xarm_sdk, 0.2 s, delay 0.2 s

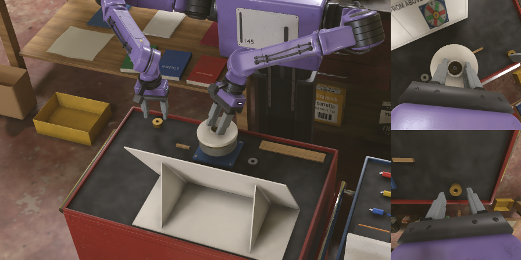R 419 -279 49, 0 0 -100, 17 -99 0, 51. L 482 -53 107, 39 -29 -87, -59 -80 0, 39. Base. Camera 1761 472 1403, -66 -31 -69, -35 93 -8
right.set_servo_cartesian([418.6, -278.9, 48.6, -179.8, -0.1, 9.8])
right.set_gripper_position(458)
left.set_servo_cartesian([481.8, -53.0, 106.9, -179.9, -29.3, -36.4])
left.set_gripper_position(349)
base.move(0.0, 0.0, 0.0)

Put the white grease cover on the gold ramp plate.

left.set_servo_cartesian([482.6, -53.5, 90.1, -179.9, -29.4, -36.5])
left.set_gripper_position(279)
base.move(0.1, 0.0, 0.0)
